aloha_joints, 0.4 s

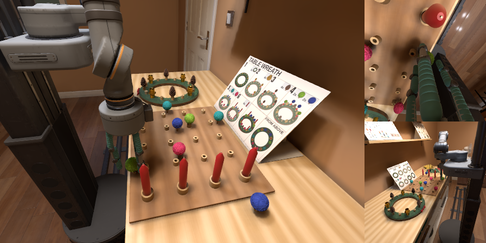R joints -31 112 63 99 -6 20 -62, 254 -291 62, 0 0 -100, -40 -92 0, 61. Torso joints 892. Base. Camera 309 -669 457, 20 80 -56, 97 -23 3
[-0.540, 1.950, 1.099, 1.736, -0.098, 0.354, -1.081, 0.47, 0.892, 0.000, 0.000, 0.000]

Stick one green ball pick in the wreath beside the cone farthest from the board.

[-0.539, 1.949, 1.119, 1.729, -0.091, 0.335, -1.078, 0.47, 0.892, 0.000, 0.000, 0.000]
